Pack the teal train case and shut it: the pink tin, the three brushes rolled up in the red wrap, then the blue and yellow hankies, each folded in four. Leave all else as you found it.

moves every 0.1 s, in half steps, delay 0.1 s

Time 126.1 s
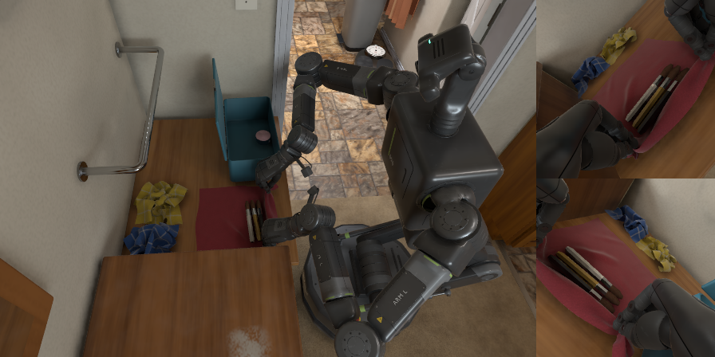C553 R513743421500600500404500471000t513548623i523547625m502550626r487547621l472549609e548686507 L518744375500600500598500481000t513451624i524448626m503452625r487453622l473451609e563704293

hold
hold
hold
hold
R493496500501500498500 L494498498500502500500
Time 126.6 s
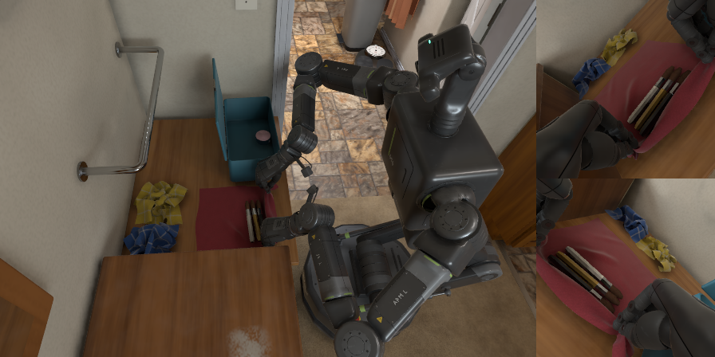C553 R513743421500600500404500471000t513548623i523547625m502550626r487547621l472549609e548686507 L518743375500600500598500481000t513451624i524448626m503452625r487453622l473451609e562704293

R484494499 L487496498
R478492497501498498500 L479494498499502497500
R477494499502498497500 L479494498
R474494499502498497500 L477492499499502497500
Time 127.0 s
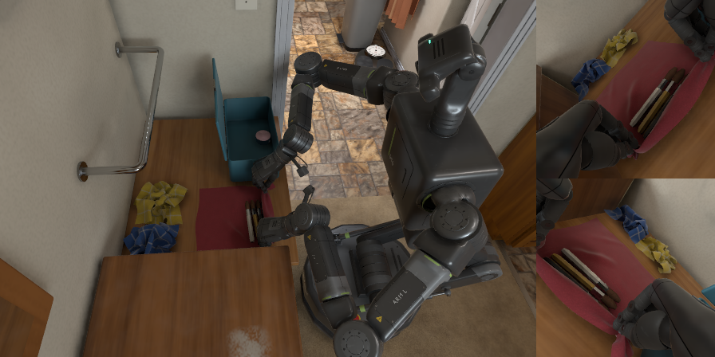C553 R510742421501600501405501470000t513548623i523547625m502550626r487547621l472549609e547686506 L515742374502600500598498480000t513451624i524448626m503452625r487453622l473451609e562703293

R475496498501498496500 L477494499499502497500
R475496498501498496500 L475496498499502497500
R474500499 L478500497498502496500t505476489e488488504
R474502499502498497500 L478500497498502496500
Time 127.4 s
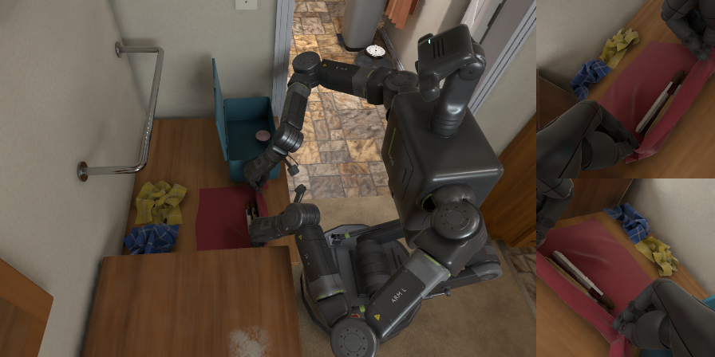C553 R504742421505600502405505469000t513548623i523547625m502550626r487547621l472549609e545684505 L510742374504600499598496478000t513451624i524449626m503452625r487453622l473451609e560702294

R476502500 L477502499498502496500
R476502500501498496500 L477504499501500496500
R478504500501500496500 L477504499501500496500
R477506499502500497500 L478504497499500494500
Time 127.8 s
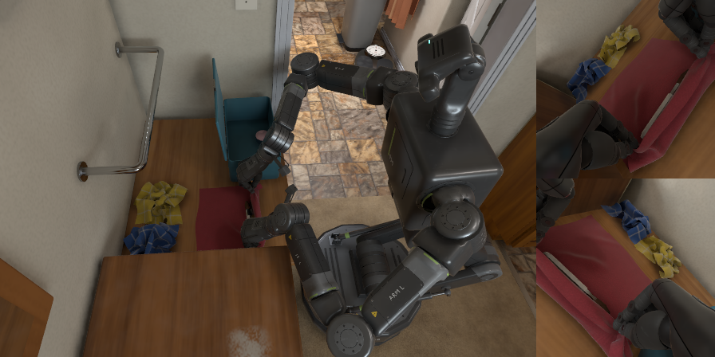C553 R499743421508600503406508468000t513548623i523547625m502550626r487547621l472549609e544684503 L505743373507600499597492478000t513451624i524448626m503452625r487453622l473451609e557700296

R479506498503500495500 L478506497
R479508498502500494500e488494485 L479508498498500496500
R479508498501500496500 L481510499499500494500
R484508499502500497500 L483508500
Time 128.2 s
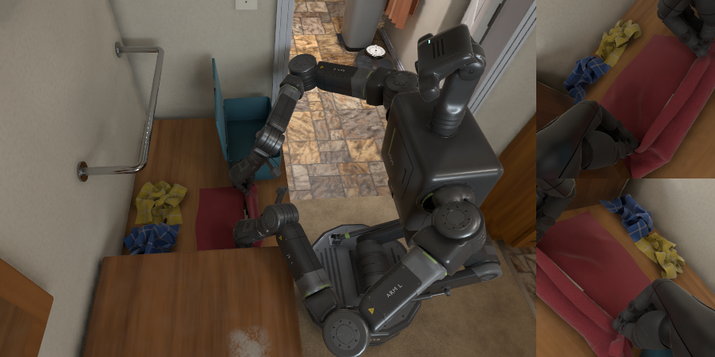C553 R494745420512599504406512468000t513548623i523547625m502550626r487547621l472549609e542683500 L500745373511599497597489477000t513451624i524448626m503452625r487453622l473451609e556700298

R488506499 L488506499499500497500
R494502501501500498500 L494502498
hold
hold
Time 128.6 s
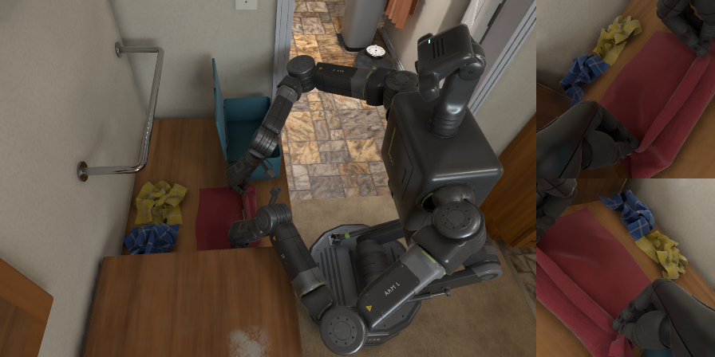C553 R492746420513599505406514468000t513548623i523547625m502550626r487547621l472549609e540683498 L498746373513599497596486477000t513451624i524448626m503452625r487453622l473451609e554700300

hold
R498500499499500502500 L500500500501500503500
R496502499498500506500 L496502499499500504500
R493504500497500508500 L493504500501500506500
R490504500497500508500 L493504500503500507500
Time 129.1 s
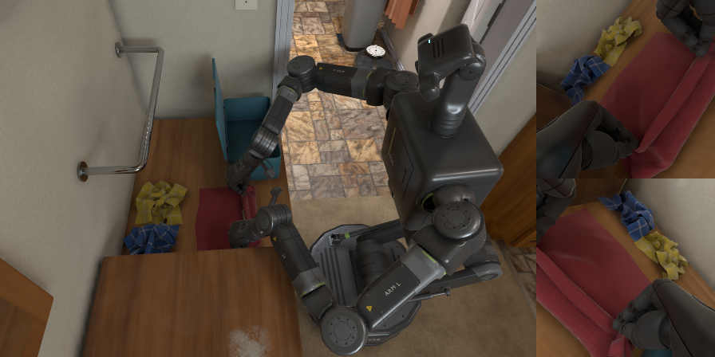C553 R491746420512599504406513468000t513548623i523547625m502550626r487547621l472549609e541684498 L497747373512599497597488477000t513451624i524448626m503452625r487453622l473451609e554700300

R490506500497500508500 L491504499502500508500
R491506499496500509500 L491504499502500511500
R493510500495500514500 L494508498503498514500
R494512501493502517500 L494512498503498517500
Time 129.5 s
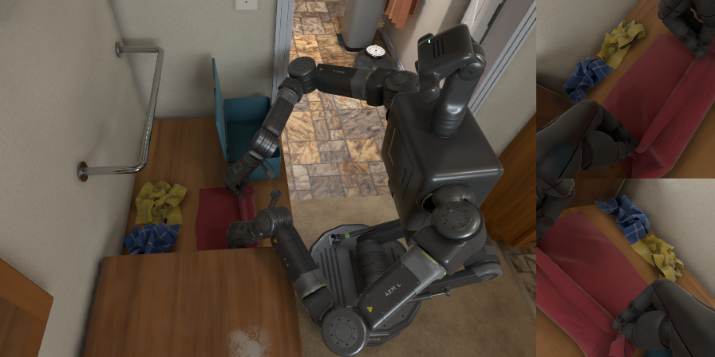C553 R489748420506600502406506468000t513548623i523547625m502550626r487547621l472549609e541686499 L495748373506600498597494477000t513451624i524448626m503452625r487453622l473451609e556701299

R497512501493502517500 L496514499503498517500
R497510501494502515500 L497512498504498515500
L501506498503498509500
R500502500
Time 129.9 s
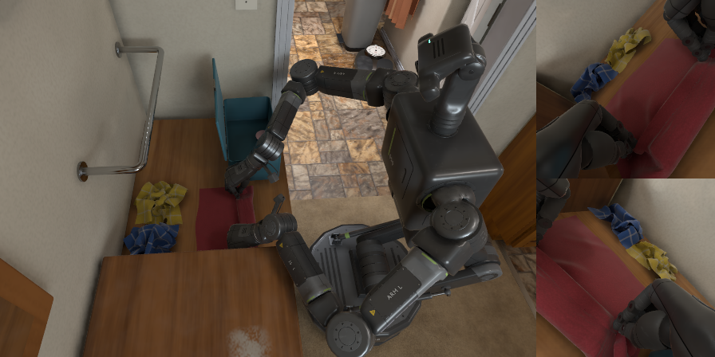C553 R487750420494600498405494469000t513548623i523547625m502550626r487547621l472549609e544689501 L493751373495600501598505479000t513448623i523450626m502451626r487453622l473451609e559704298

hold
hold
hold
R500498500502502501500t504518492i497490496m502493496r500502501l500502501 L498500499t504484492i496513494m502506496r500497500l499498500
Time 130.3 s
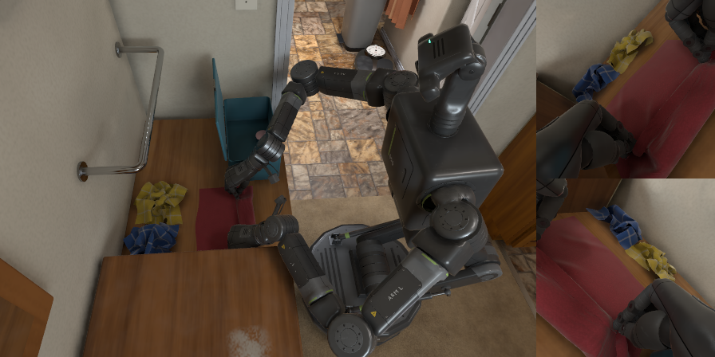C553 R487751420494600497405493469000t513548623i523547625m502550626r487547621l472549609e544690501 L493751373493600502598507479000t513448623i523450626m502451626r487453622l473451609e560705297

R497498501t503500498i498502499m501505498r499511501l498510502 L496500499t503502499i498502498m501496499r499489501l498489501
R496500499t503485501i499517501m501513499r500521501l499521501 L494498501499500502500t503521502i500486500m502482500r499480500l498482501
R494500498499502502500t502478502i499524501m500520500r499524501l500521500 L496498499t504527503i501481501m501480501r499479500l500481500
R495498497t503479502i499520501m500514501r501515499l501514499 L496498499501502503500t504530503i499480500r501485500
